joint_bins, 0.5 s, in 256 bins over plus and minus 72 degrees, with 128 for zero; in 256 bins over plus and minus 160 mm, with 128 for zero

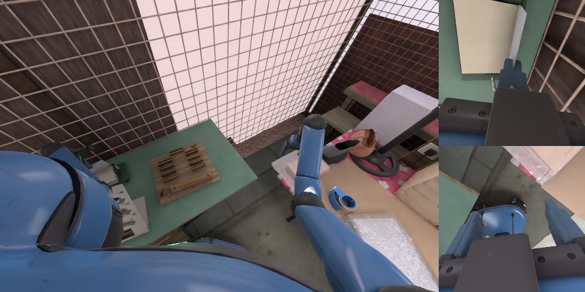R joints 2 33 79 0 -112 -2, 617 -234 227, 0 0 -100, 0 -100 0, 94. L joints 68 39 55 6 -79 66, 337 788 154, 18 18 -97, 69 68 26, 1. Torso joints 747. Base. Camera 102 18 903, 57 14 -81, 24 -97 0

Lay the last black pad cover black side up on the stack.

128 128 128 128 128 128 255 128 128 128 129 128 128 144 128 128 128 128
